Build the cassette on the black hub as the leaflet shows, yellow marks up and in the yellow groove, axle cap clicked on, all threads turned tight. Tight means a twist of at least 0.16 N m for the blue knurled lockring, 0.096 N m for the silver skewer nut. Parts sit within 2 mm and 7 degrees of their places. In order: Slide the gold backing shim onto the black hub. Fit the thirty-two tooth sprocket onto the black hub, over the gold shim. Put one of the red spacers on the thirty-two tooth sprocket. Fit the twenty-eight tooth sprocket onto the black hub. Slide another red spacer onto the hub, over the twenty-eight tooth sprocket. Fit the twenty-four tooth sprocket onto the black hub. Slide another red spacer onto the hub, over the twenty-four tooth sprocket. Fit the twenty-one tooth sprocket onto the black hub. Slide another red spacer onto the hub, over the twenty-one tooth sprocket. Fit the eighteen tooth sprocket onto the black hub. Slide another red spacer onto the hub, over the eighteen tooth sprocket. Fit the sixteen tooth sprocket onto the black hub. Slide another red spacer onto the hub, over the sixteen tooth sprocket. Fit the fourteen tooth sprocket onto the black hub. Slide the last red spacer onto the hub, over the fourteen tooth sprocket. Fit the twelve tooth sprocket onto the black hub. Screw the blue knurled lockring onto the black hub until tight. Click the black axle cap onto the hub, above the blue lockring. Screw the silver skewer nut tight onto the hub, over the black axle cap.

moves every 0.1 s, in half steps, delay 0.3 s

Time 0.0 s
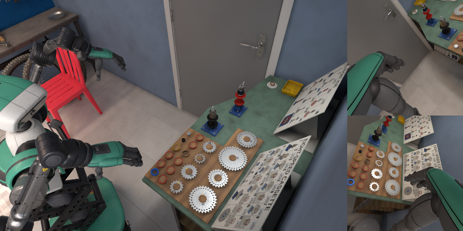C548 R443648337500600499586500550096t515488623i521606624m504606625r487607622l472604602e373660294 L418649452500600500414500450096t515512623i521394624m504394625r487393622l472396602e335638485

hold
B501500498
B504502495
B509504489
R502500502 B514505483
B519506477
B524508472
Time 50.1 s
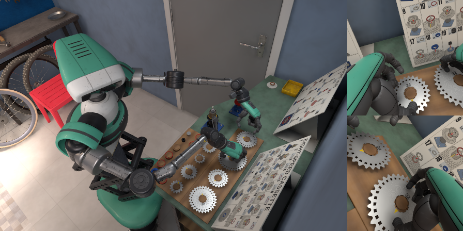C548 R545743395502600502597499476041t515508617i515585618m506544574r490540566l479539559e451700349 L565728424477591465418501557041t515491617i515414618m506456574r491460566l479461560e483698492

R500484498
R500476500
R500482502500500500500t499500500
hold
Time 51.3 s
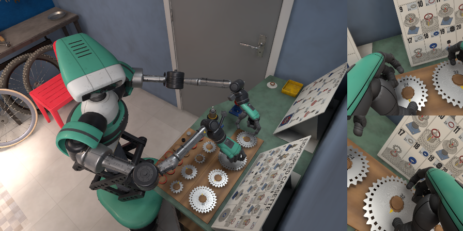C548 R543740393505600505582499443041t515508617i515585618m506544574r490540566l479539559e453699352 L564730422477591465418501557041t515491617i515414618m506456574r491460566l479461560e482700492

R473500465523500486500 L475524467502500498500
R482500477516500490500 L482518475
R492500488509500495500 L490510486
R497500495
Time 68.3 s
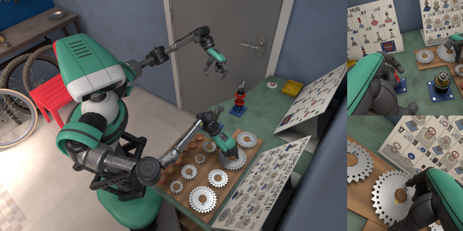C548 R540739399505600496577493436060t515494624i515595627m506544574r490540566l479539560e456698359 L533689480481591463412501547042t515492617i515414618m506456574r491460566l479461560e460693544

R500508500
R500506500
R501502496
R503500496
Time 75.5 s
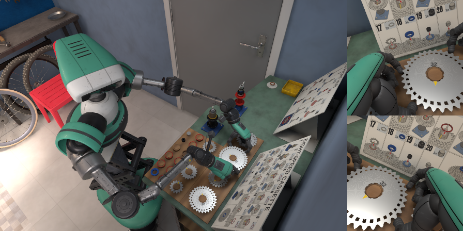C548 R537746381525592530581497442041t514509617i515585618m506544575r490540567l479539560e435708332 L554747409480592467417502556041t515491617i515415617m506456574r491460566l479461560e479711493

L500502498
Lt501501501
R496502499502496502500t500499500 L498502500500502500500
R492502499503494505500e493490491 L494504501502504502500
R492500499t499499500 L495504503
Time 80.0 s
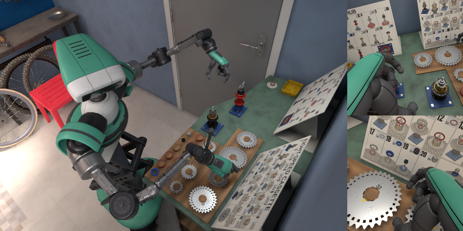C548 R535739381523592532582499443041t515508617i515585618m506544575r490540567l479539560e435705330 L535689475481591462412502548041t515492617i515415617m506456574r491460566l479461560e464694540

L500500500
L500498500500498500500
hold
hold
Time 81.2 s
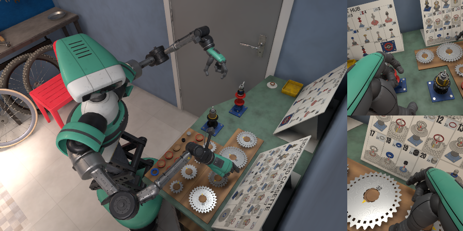C548 R535738381523592532582499443060t514496624i515598626m506544575r490540567l479539560e435705330 L533689480481591462412501547041t515492617i515415617m506456574r491460566l479461560e460693544

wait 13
R500494500498492500500t500503501i500495502
R500488502496484499500t500505502
R504482503492474499500
R505482507490468498500t500504501
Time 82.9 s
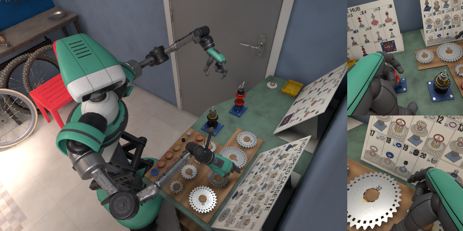C548 R535738381523592532582499443072t515488623i515605624m506544575r490540567l479539560e435705330 L533689480481591462412501547041t515492617i515415617m506456574r491460566l479461560e460693544

R507486509490464496500t500505501i500496501m500500499r500500499l500500499e501484496
R509490510490464496500t500501500i500499500
R509494510490464496500t500504501i500497501
R508498513492464499500t500498499i500502499
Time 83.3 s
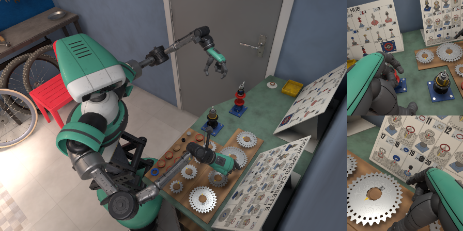C548 R536735382518593531590496458064t515493624i515600625m506544575r490540567l479539560e435703329 L533689480481591462412501547041t515492617i515415617m506456574r491460566l479461560e460693544

R510498516492464499500m500500501l500500501
R511498516490464496500
R511498518490462496500
R511498520490462498500
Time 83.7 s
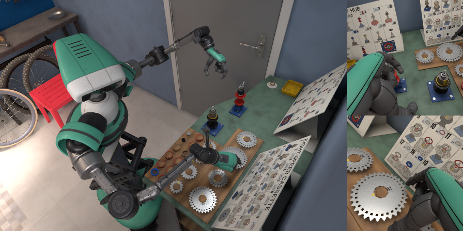C548 R537734384512595529598493483060t516496625i515598626m506544574r490540566l479539559e436701329 L533689480481591462412501547041t515492617i515415617m506456574r491460566l479461560e460693544

R513498520490464498500
R513500520490464496500
R513498518490464496500
R511498518490464496500
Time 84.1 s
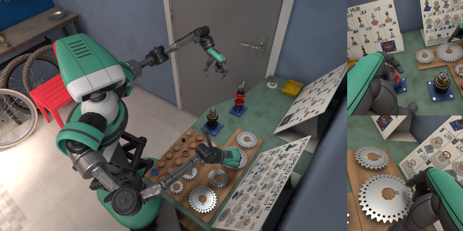C548 R539734387507597525599491507061t516493624i515596627m506544575r490540566l479539560e439700332 L533689480481591462412501547041t515492617i515415617m506456574r491460566l479461560e460693544

R511498520490464496500
R511500520490464498500
R511500518490464498500
R511500518490464496500
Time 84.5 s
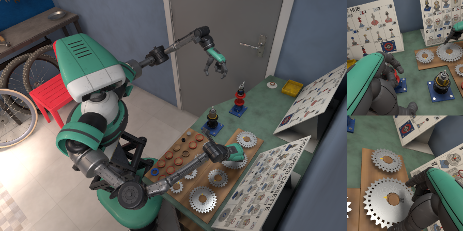C548 R542734391503598520594491533061t516493624i515596627m506544575r490540566l479539560e444700337 L533689480481591462412501547041t515492617i515415617m506456574r491460566l479461560e460693544

R511498520490464496500
R513498520490464498500
R513498520488462498500
R511500518488464496500 L500500500
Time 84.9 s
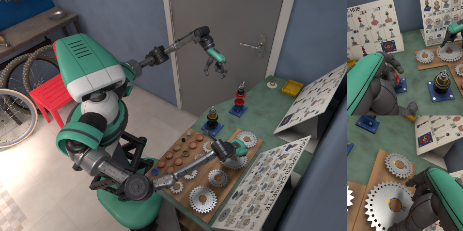C548 R544734394500599513582493557061t516493624i515596627m506544575r490540566l479539560e449699344 L533689480481591462412501547041t515492617i515415617m506456574r491460566l479461560e460693544

R510498516490466496500
R508500513492468499500
R504500511492474499500
R503504509494482499500
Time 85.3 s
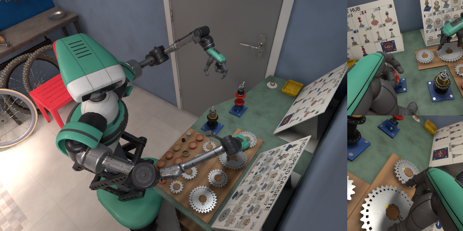C548 R547734398499600506564496577061t516493624i515595627m506544575r490540566l479539560e455696355 L533689480481591462412501547041t515492617i515415617m506456574r491460566l479461560e460693544

hold
hold
hold
hold
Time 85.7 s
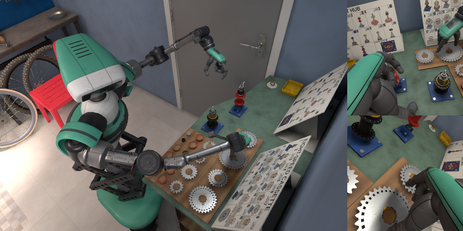C548 R548734401500600500547500588061t516493624i515595627m506544575r490540566l479539560e459692365 L533689480481591462412501547041t515492617i515415617m506456574r491460566l479461560e460693544

R504512503496498501500
R505520507493496503500
R503518509
R502512502
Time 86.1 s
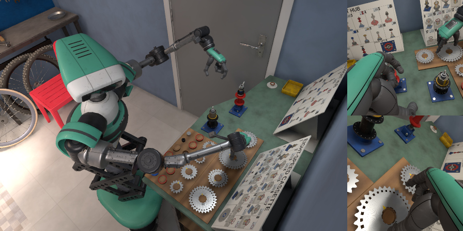C548 R548735401500600500545500589061t516493624i515595627m506544575r490540566l479539560e459692366 L533689480481591462412501547041t515492617i515415617m506456574r491460566l479461560e460693544

R500510498498500500500
R500508498
R500508500
R500508502
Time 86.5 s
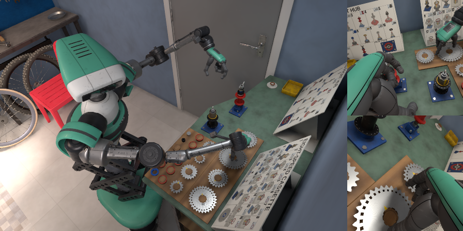C548 R549738402498600497543503590061t516493624i515595627m506544575r490540566l479539560e460691371 L533689480481591462412501547041t515492617i515415617m506456574r491460566l479461560e460693544

R500508502
R498508500
R498506498
R499504496
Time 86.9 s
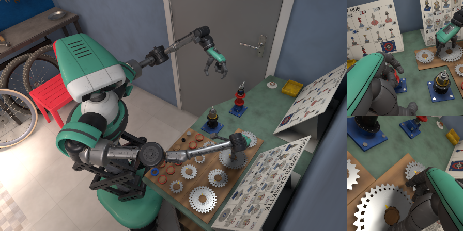C548 R549740402498600496543504590061t516493624i515595627m506544575r490540566l479539560e460692372 L533689480481591462412501547041t515492617i515415617m506456574r491460566l479461560e460693544

R498502498
R497500495
R497498495
R497498495
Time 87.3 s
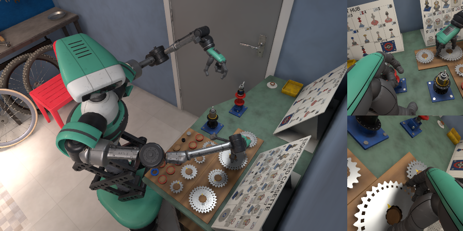C548 R549742402498600496543504590061t516493624i515595627m506544575r490540566l479539560e460692372 L533689480481591462412501547041t515492617i515415617m506456574r491460566l479461560e460693544

R497500495
R497500495
R498496498
R500492502
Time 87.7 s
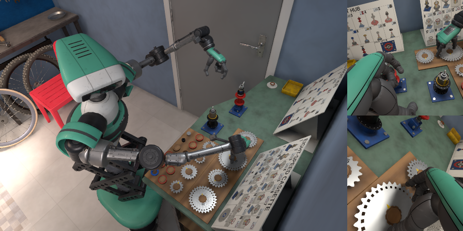C548 R549742401498600496543504590061t516493624i515595627m506544575r490540566l479539560e460693370 L533689480481591462412501547041t515492617i515415617m506456574r491460566l479461560e460693544

R502488502
R501484504
R502478502
R500474502
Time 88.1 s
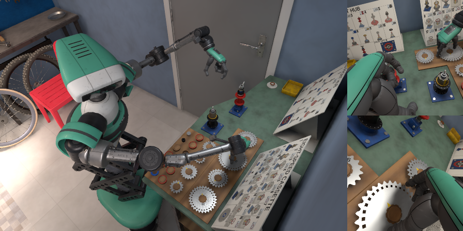C548 R548741400498600496543504590061t516493624i515595627m506544575r490540566l479539560e459693369 L533689480481591462412501547041t515492617i515415617m506456574r491460566l479461560e460693544

R500474502
R500476500
R500484500
hold
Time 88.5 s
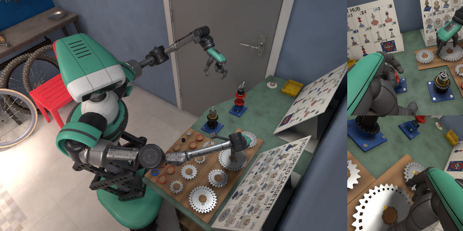C548 R549738401498600496543504590061t516493624i515595627m506544575r490540566l479539560e460691370 L533689480481591462412501547041t515492617i515415617m506456574r491460566l479461560e460693544

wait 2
Ri500505498
Rt500498500i500507498
Rt499496499i500509497
Rt500495499i500509497
Ri500507498
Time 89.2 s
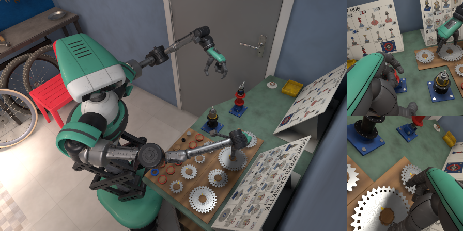C548 R549734401498600496543504590061t516493624i515596627m506544575r490540566l479539560e460690370 L533689480481591462412501547041t515492617i515415617m506456574r491460566l479461560e460693544

hold
hold
hold
hold
